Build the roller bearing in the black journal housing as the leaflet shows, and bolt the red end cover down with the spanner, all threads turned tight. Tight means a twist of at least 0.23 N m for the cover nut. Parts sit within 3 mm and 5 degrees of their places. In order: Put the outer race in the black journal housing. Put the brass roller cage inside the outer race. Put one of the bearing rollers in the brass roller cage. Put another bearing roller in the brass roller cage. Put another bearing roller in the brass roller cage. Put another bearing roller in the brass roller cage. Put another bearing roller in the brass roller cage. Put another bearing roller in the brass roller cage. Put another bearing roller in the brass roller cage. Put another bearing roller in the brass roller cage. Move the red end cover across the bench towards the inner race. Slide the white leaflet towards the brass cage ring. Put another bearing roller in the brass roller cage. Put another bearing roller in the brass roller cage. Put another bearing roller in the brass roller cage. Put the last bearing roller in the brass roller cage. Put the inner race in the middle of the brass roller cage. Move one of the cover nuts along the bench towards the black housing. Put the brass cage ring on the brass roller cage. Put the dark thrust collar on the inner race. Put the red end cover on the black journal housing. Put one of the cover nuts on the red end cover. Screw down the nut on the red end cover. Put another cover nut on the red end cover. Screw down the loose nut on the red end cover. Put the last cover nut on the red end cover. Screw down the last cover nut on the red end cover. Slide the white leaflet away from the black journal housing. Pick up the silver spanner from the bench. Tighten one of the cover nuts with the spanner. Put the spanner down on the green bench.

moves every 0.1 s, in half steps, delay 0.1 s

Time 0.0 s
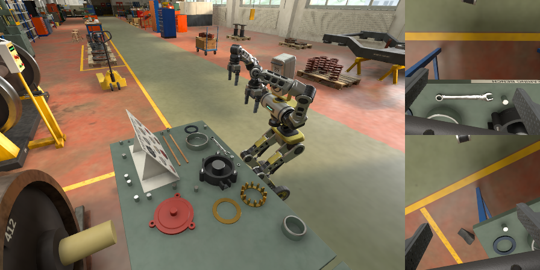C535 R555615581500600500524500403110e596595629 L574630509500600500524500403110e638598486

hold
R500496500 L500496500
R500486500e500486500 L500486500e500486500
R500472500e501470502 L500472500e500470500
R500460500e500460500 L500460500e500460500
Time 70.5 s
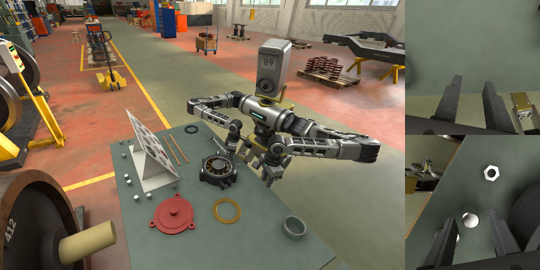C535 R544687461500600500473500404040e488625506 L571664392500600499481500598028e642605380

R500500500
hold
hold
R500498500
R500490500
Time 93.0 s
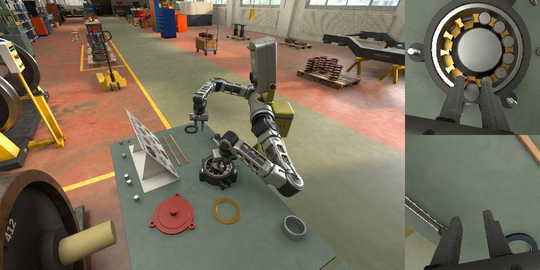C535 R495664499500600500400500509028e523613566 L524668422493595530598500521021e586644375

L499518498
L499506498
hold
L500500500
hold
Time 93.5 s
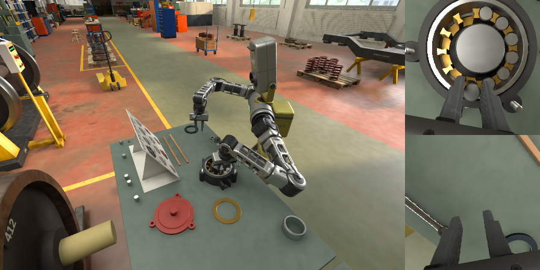C535 R495664499500600500400500509028e523613566 L524671421493595530598500521021e588644375

hold
L501506502
L501514502
L501524502
L500528500
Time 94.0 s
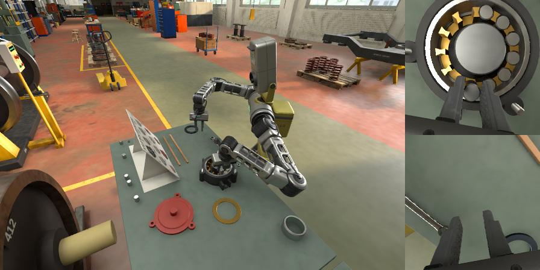C535 R495664499500600500400500509028e523613566 L524674422494595530598500521021e589644375

L500524500
L500518500
hold
hold
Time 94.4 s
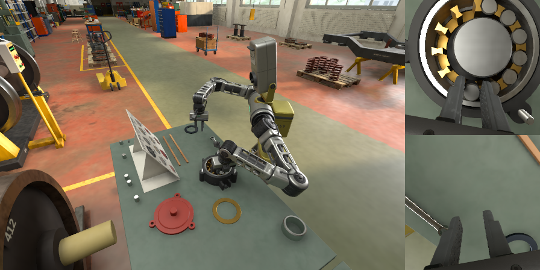C535 R495664499500600500400500509028e523613566 L524678422494595530598500521021e590644375

hold
L500500500501500502510
L500500500503500501507
hold
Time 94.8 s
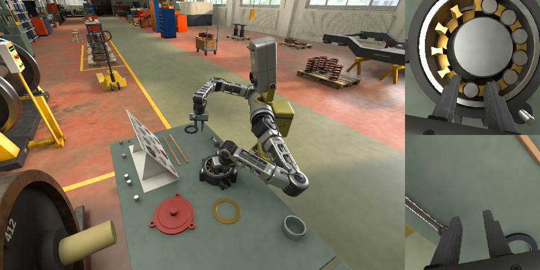C535 R495664499500600500400500509028e523613566 L524678422493595531598500521028e591644376

hold
L500494500
L500482500
L500468500
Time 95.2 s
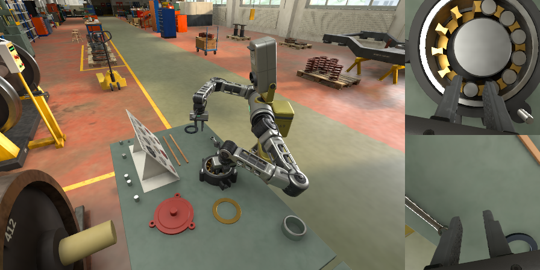C535 R495664499500600500400500509028e523613566 L524676422493595531598500521028e590644375

L499454498e479496498
L487456493498492501500e478496496
L469476482499482503500e480494497
L442494467500468504512e482490496
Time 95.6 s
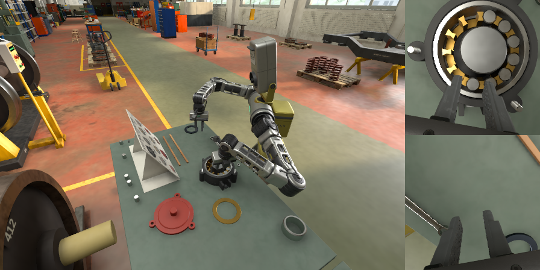C535 R495664499500600500400500509028e523613566 L520668420490595530596501528028e586643375

L414500450502454508500e475482495
L395500439503444510500e468480494
L388498434505438511500
L386498430505436511500
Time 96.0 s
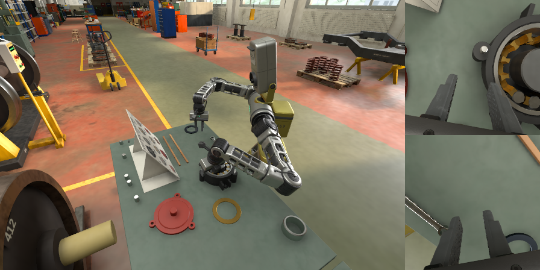C535 R495664499500600500400500509028e523613566 L499667407473593525577505563040e579639373

L386500430506436512500
L386500430508436512500
L387500428508436512500
L390500430508438512500
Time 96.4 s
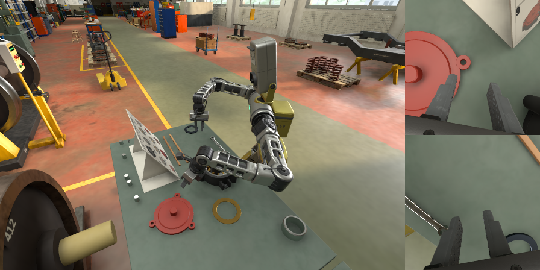C535 R495664499500600500400500509028e523613566 L474667392457589513538505592040e568631373

L398500437510442511500
L407506453509454509500
L417516478505470506500e435468522
L423526499502484504500e430470527
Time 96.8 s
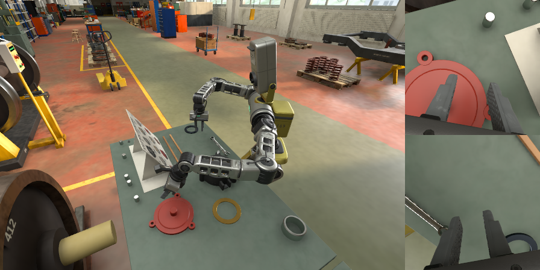C535 R495664499500600500400500509028e523613566 L453669382450586503505499600040e553624377

L421532513e430476534
L420532523e419482544
L415520528
L419508526
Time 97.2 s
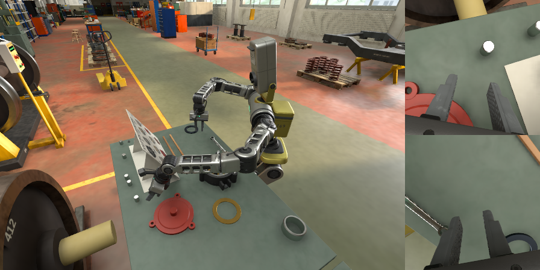C535 R495664499500600500400500509028e523613566 L436675386449586502502499600040e536619386

L429504523
L450502517
L475502508
hold
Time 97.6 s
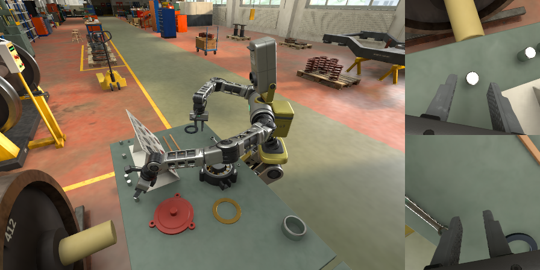C535 R495664499500600500400500509028e523613566 L425675389449586502502499600040e524620396

hold
hold
L494504501
L486510503
L480524506
